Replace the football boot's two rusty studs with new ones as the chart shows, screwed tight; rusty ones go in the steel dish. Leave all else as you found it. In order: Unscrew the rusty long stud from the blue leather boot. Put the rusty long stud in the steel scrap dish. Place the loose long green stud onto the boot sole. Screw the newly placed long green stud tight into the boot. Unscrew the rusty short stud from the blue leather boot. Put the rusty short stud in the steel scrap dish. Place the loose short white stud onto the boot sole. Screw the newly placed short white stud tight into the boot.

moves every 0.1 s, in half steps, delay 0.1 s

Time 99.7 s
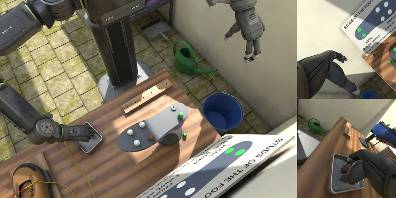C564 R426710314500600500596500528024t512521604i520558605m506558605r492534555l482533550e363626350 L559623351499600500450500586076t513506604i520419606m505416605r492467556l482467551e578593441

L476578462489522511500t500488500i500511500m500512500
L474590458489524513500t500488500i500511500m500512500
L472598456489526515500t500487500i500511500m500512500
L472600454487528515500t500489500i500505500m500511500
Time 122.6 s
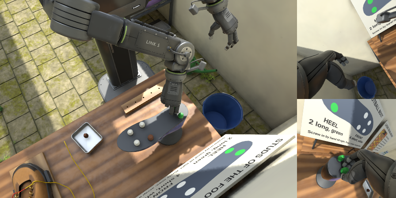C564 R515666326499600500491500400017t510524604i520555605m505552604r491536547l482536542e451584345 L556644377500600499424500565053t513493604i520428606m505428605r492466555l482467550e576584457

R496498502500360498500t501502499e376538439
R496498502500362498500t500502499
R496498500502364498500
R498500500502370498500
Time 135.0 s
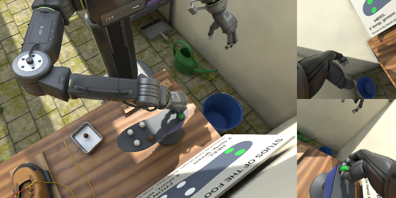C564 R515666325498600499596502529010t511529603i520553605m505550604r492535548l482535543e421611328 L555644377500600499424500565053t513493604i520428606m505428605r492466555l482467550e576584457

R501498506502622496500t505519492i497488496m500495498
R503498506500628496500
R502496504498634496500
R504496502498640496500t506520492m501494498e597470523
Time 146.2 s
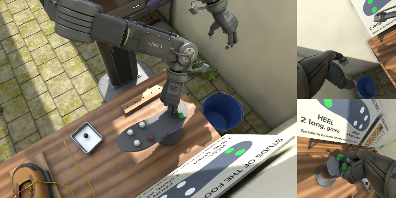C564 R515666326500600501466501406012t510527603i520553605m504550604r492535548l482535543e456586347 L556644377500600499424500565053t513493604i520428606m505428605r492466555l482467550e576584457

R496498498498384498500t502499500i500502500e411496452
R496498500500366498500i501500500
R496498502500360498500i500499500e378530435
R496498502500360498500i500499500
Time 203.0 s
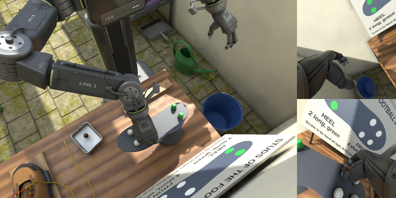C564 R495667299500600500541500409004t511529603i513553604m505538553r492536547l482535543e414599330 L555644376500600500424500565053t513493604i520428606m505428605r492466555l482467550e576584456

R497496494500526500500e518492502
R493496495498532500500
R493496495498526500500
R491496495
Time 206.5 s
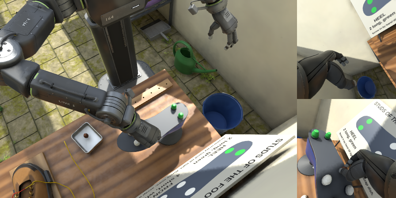C564 R495667299500600501591500459000t521532602i513553604m505538553r492536547l482535543e405603330 L555644377500600500424500565053t513493604i520428606m505428605r492466555l482467550e576584457

R499496492500488500500
R499496492498486498500
hold
Rt501540468i511455465
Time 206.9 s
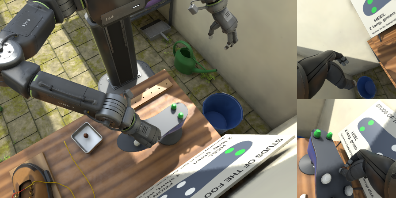C564 R495667299500600501593500463000t522532602i513553604m505538553r492536547l482535543e404605330 L556644377500600499424500565053t513493604i520428606m505428605r492466555l482467550e576584457

hold
R497496486500500500500
R489500493t497511491i510460467
Rt495504499i509464470
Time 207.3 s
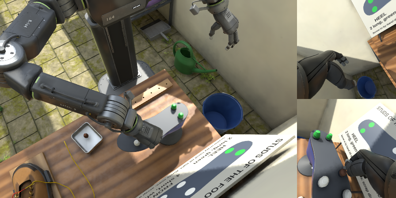C564 R497667298501600500594500467000t523561585i515543601m505538553r492536547l482535543e405605329 L557644376499600500424500564053t513493604i520428606m505428605r492466555l482467550e576584457

Rt495503500i509466471
hold
hold
Rt495505497i510464468
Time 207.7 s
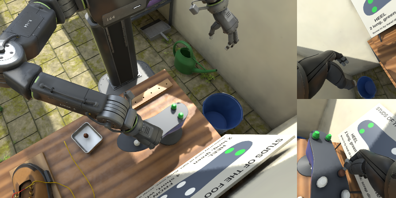C564 R496666298501600500594499467000t524561587i515543602m505538553r492536547l482535543e405605330 L556644377500600499424500565053t513493604i520428606m505428605r492466555l482467550e576584457

hold
Rt494505497
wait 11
R486498501t494501499i509467473r500500501l500500501
R486488505t494488508i504482490m500500502r500499503l501499503
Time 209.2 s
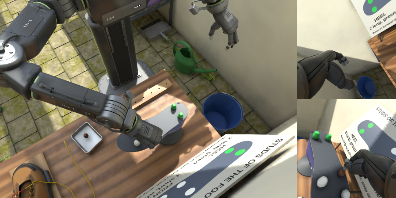C564 R496666298501600500594499467000t524561588i515543602m505538553r492536547l482535543e404605330 L556644377500600500424500565053t513493604i520428606m505428605r492466555l482467550e576584456

R487478507t491470515i499505502m500500505r500498507l501498506
R488468505500506500500t489462516i498515503m500499506r500499504l500499504
R490470505500540502500t491465514i498516502l500500502
R496482504500580502500i499512502m500500502r500500502l500500501e523442512
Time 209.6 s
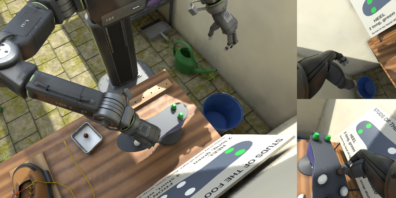C564 R494662298501600500593500464000t518536601i513551605m505537558r492534552l482533548e403604330 L555644376500600500424500565053t513493604i520428606m505428605r492466555l482467550e576584457

R502494502500608502500t497491501i500504500m500500502e545442510
R504498502498622500500l500500501
R502496500498628498500t498499500i500499500m500500502r500500502l500500501e581462507
R498496500496628498500m500500502l500500501
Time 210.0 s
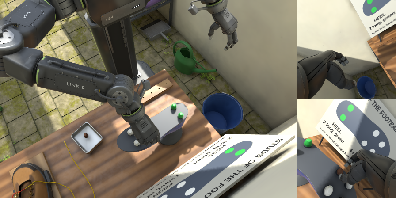C564 R495661299499600502555502417014t513521604i513558605m506537560r492534554l482533548e409595332 L556644376500600500424500565053t513493604i520428606m505428605r492466555l482467550e576584457

R498494500496610500500
R498496502496588502500
R500506502498556502500l501500501
R498516502e534504503
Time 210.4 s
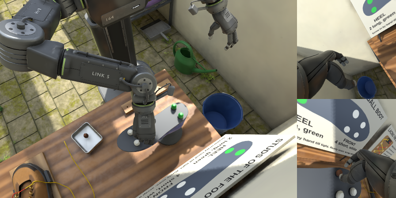C564 R495661298501600500497500400014t512521604i513558605m506537562r492534555l482533549e422592333 L556644377500600500424500565053t513493604i520428606m505428605r492466555l482467550e576584457

R498522502
R496524502
R498520502
R498516502
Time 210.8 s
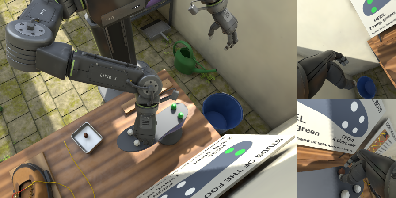C564 R495664298500600500489500401014t513521604i513558605m506537562r492534555l482533550e426592333 L556644376500600500424500565053t513493604i520428606m505428605r492466555l482467550e576584457

hold
R498504502
hold
hold
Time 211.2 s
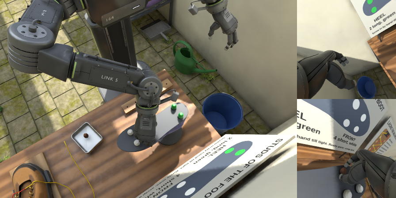C564 R495666298500600500489500401014t513521604i513558605m506537562r492534555l483533550e427594333 L556644376500600500424500565053t513493604i520428606m505428605r492466555l482467550e576584457

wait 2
Rt500502500i500497500
Rt500504500i500495500
Ri500494500
Rt500504500i500494500
Rt500499500i500494500
Rt501509497i502489496
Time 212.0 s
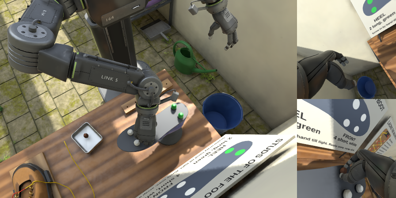C564 R495666298500600500489500401008t513524604i513553606m506537562r492534555l483533550e427594333 L556644377500600500424500565053t513493604i520428606m505428605r492466555l482467550e576584457

Rt504531485i507469482m500500498r500500498l500500498
Rt508547468i512457463m500500497
Rt509549461i513456457r500500497
R498498502t509549461i513456457m500500497l500500498
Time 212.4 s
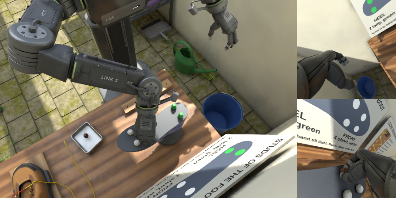C564 R495666298500600500489500401005t513526604i513550605m506537560r492534554l482533548e427594332 L556644376500600500424500565053t513493604i520428606m505428605r492466555l482467550e576584457

Rt509547462i513454457r500500498
Rt509544464i514452456m500500497r500500498l501500498
Rt509543465r500500498l501500498
hold
Rm500500498r500500498l500500498
hold
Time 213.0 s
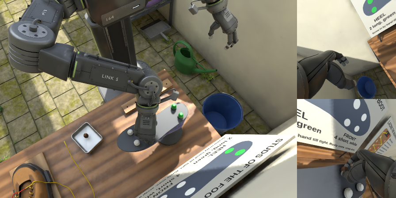C564 R495667299500600500489500401003t513530602i513554604m506537556r492534550l483533545e427594332 L556644377500600499424500565053t513493604i520428606m505428605r492466555l482467550e576584457

hold
R495496494500486498500m500501498r500501498l500501499
R495496494500470498500
R495496494500458500500
R497496494500454500500
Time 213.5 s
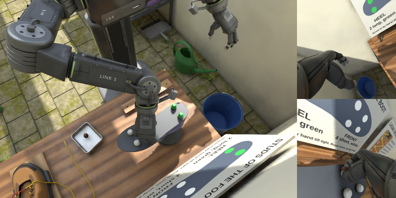C564 R495667299500600500493500400003t513530602i513554604m506538554r492535548l482534544e425594332 L556644377500600499424500565053t513493604i520428606m505428605r492466555l482467550e576584457

R497496494498452500500
R499496494498454498500t505543465r499501499l500501499e457520492
R499496494500468498500
hold
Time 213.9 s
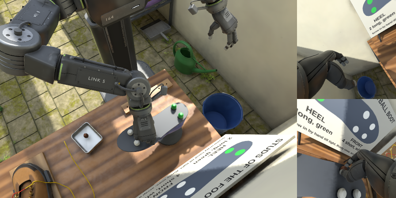C564 R494667299499600500520500402003t518530602i513554604m506538553r492535548l482534543e418595331 L555644377500600499424500565053t513493604i520428606m505428605r492466555l482467550e576584457

hold
hold
hold
R502496496498490500500t500542466i513451456
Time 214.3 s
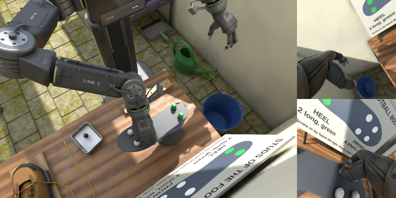C564 R494667299500600500530500405003t520531602i513553604m506538553r491536547l482535543e416597331 L555644377500600500424500565053t513493604i520428606m505428605r492466555l482467550e576584456

R502496496498480500500
R501496494500472500500
R499496494500472498500
R497496494500480498500t499542467i512451455
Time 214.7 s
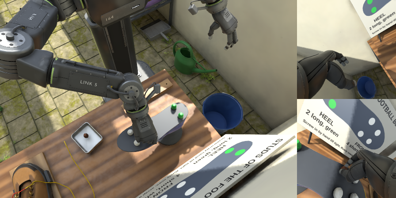C564 R494667299500600500538500408002t520531602i513554604m506538553r491536547l482535543e414597331 L555644377500600500424500565053t513493604i520428606m505428605r492466555l482467550e576584456

hold
hold
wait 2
R493498493500502500500
R489498491500504500500
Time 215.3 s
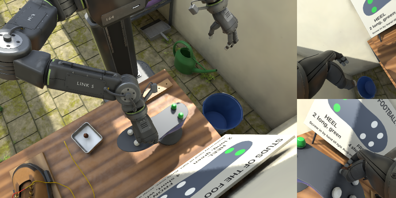C564 R495667299500600500546500411002t519531602i513553604m506538553r491536547l482535543e412598331 L556644377500600499424500565053t513493604i520428606m505428605r492466555l482467550e576584457

R487498489500508500500t498542467i512451454
R485498489500510500500
R483498488
R481498486
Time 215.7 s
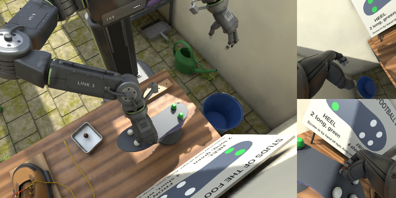C564 R494667299500600500544500410002t519531602i513554604m506538553r491536547l482535543e412598331 L556644377500600499424500565053t513493604i520428606m505428605r492466555l482467550e576584457

Rt503543463i513451458
hold
hold
hold
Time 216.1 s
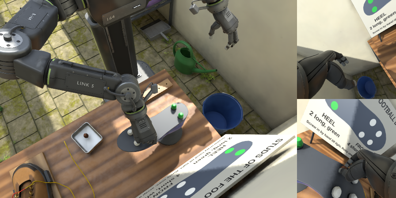C564 R494667299500600500543500410001t522532602i513554604m506538553r491536547l482535543e411598331 L556644377500600499424500564053t513493604i520428606m505428605r492466555l482467550e576584456

hold
R495498492
R502498496t498535476i509458473
R502498496t498513495i503482494
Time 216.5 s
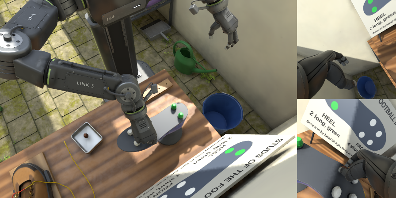C564 R494667299500600500543500410000t524533601i513554604m506538553r491536547l482535543e411598331 L556644377500600499424500565053t513493604i520428606m505428605r492466555l482467550e576584456

Rt500499500i500501500
Rt497492503i500504500
Rt497484506i499508501
hold
